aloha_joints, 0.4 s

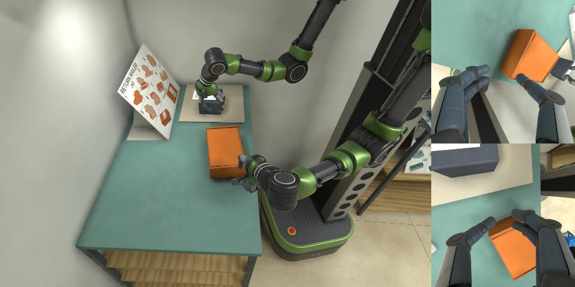R joints -9 14 98 -16 -91 -157, 537 -175 984, -27 -1 -96, -91 33 25, 26, tips 0 -22 145, 12 22 146, -12 22 146. L joints 20 3 97 72 -99 100, 500 187 977, 10 -51 -85, 23 -82 52, 44, tips 0 31 146, 12 -30 146, -12 -30 147. Torso joints 739. Base. Camera 673 651 1646, -11 -68 -73, -98 18 -2
[0.350, 0.056, 1.694, 1.264, -1.727, 1.739, 0.35, 0.000, 0.031, 0.146, 0.012, -0.030, 0.146, -0.012, -0.030, 0.147, -0.157, 0.237, 1.715, -0.283, -1.589, -2.742, 0.21, 0.000, -0.022, 0.145, 0.012, 0.022, 0.146, -0.012, 0.022, 0.146, 0.739, 0.000, 0.000, 0.000]

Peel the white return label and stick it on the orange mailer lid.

[0.350, 0.055, 1.695, 1.264, -1.727, 1.739, 0.35, 0.000, 0.031, 0.146, 0.012, -0.031, 0.146, -0.012, -0.031, 0.147, 0.153, 0.557, 1.263, -0.111, -1.662, -2.888, 0.24, 0.000, -0.024, 0.146, 0.012, 0.023, 0.147, -0.012, 0.023, 0.147, 0.739, 0.000, 0.000, 0.000]
